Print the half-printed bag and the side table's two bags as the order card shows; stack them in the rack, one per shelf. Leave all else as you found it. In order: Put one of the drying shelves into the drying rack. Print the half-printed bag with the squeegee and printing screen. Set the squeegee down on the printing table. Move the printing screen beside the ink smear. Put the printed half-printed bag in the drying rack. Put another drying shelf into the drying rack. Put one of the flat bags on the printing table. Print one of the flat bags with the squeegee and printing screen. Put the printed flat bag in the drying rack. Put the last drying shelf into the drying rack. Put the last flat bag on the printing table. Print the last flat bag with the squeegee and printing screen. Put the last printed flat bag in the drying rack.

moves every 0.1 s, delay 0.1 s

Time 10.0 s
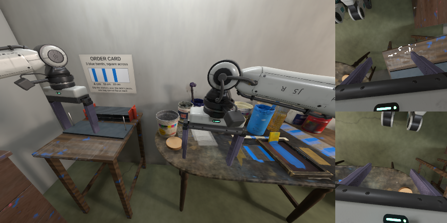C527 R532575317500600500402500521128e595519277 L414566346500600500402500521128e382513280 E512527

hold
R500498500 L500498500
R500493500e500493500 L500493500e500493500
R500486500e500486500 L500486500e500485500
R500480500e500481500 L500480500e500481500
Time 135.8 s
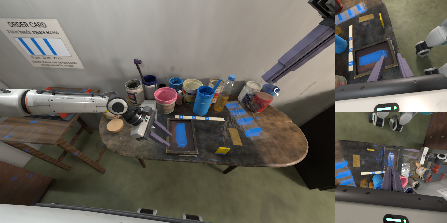C547 R565538317461592504408461510002e625507254 L504616315563577493484505401039e393539296 E506547

L513536495496489496500e509518504
L507533498498494497500e508516503
L502524500
L500513500
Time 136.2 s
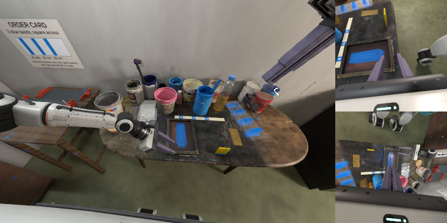C547 R565538317461592504408461510002e625507254 L508630314568574497497500400039e397547298 E506547

hold
hold
hold
hold
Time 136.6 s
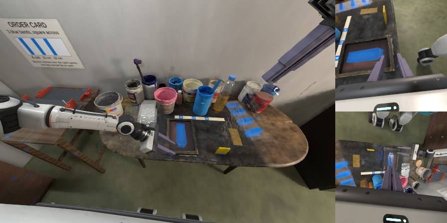C547 R565538317461592504408461510002e625507254 L509632313568573497496500400039e398549298 E506547

L499507501
L499515500500500500496
L500517499
L501514500500500500491
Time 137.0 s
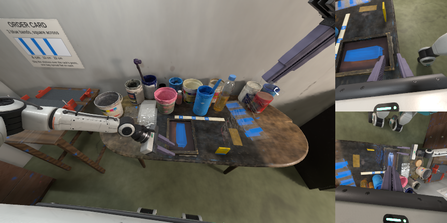C547 R565538317461592504408461510002e625507254 L508636313568574497496500400039e398551298 E506547

L500512500
L500510500
L500507500
hold
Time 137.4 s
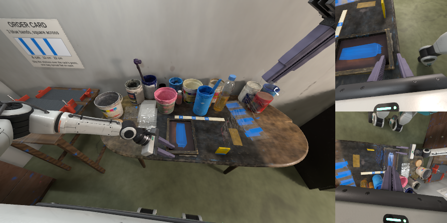C547 R565538317461592504408461510002e625507254 L508641313568574497496500400039e399554298 E506547

hold
L500499500500500500470
hold
hold
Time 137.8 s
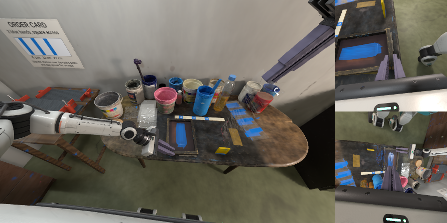C547 R565538317461592504408461510002e625507254 L508641313568574497496500400014e400554298 E506547

hold
hold
hold
L500486501
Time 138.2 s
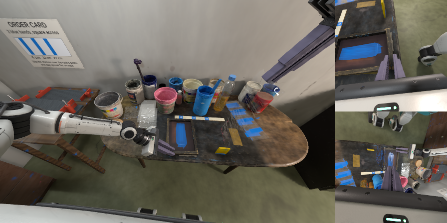C547 R565538317461592504408461510002e625507254 L508641313568574497496500400014e400554298 E506547

R499501502 L500471501e494482501
R496505513500499502500 L500459501501500500500e492474501
R493510526500499504500 L500451499e489472498
R489515537501499506500 L500447500
